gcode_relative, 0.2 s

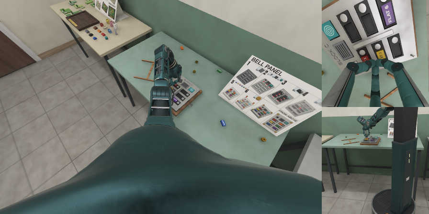R 609 -148 933, 0 -2 -100, 27 96 -2, 0, tips 0 -8 152, 8 5 152, -7 4 152. Base. Head -7 62. Camera 94 -7 1571, 47 -5 -88, -12 -99 0

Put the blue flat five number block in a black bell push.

G91 G1 X4.6 Y-6.3 Z-0.6 A0.6 B0.2 C5.4 S0.5
